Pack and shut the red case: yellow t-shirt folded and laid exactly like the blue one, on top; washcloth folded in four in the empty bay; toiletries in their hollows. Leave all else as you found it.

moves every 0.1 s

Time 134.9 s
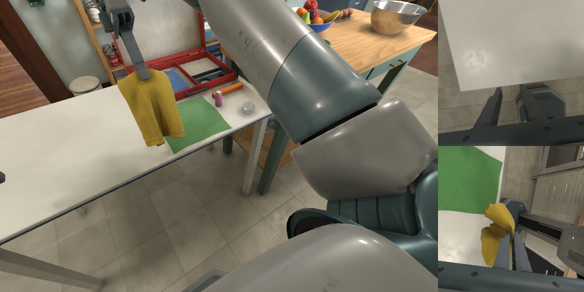C549 R450572375531582452545443431006e494511353 L370597308500600501583500555040e344529227

hold
hold
hold
hold
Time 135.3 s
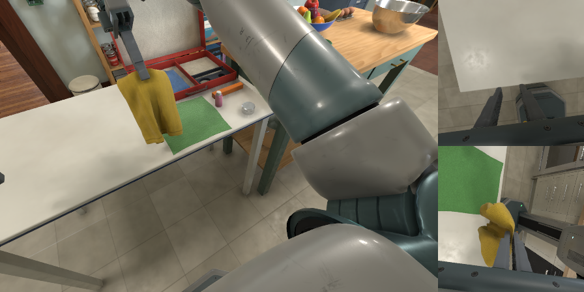C550 R450572374531582452545442431006e494510352 L370597307500600500583500555040e344528225

hold
hold
hold
hold
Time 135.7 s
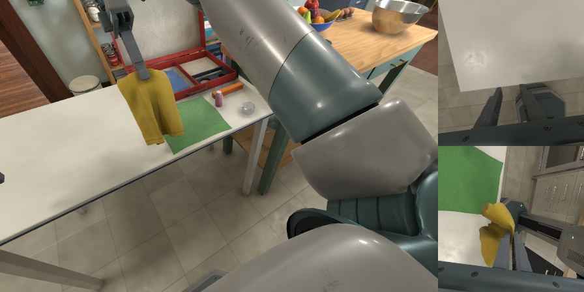C550 R450572374531582452545442431006e494510352 L370597307500600500583500555040e344528225

hold
hold
hold
hold
